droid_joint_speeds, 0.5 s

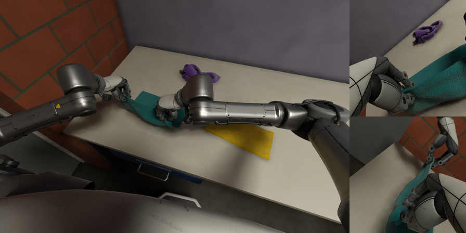R joints 61 29 -75 124 47 -63 26, 457 116 924, 6 -1 -100, 17 99 0, 0, tips 18 48 131, 24 65 136, 6 62 135, -12 56 132. L joints 8 68 -23 141 35 -70 49, 498 320 955, 6 -2 -100, -98 21 -6, 0, tips 19 -50 132, 29 -59 136, 6 -59 135, -11 -53 131. Torso joints 750. Base. Head 12 55. Camera 124 17 1437, 56 12 -82, 21 -98 0

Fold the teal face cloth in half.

[0.03, 0.01, 0.03, -0.22, 0.19, 0.15, -0.19, 1.00, 0.000, 0.000, 0.000, 0.000, 0.000, 0.000, 0.000, 0.000, 0.000, 0.000, 0.000, 0.000, 0.24, -0.12, -0.15, -0.25, 0.06, -0.03, -0.10, 1.00, 0.000, 0.000, 0.000, 0.000, 0.000, 0.000, 0.000, 0.000, 0.000, 0.000, 0.000, 0.000, 0.000, 0.000, 0.000, 0.000, 0.00, 0.00]
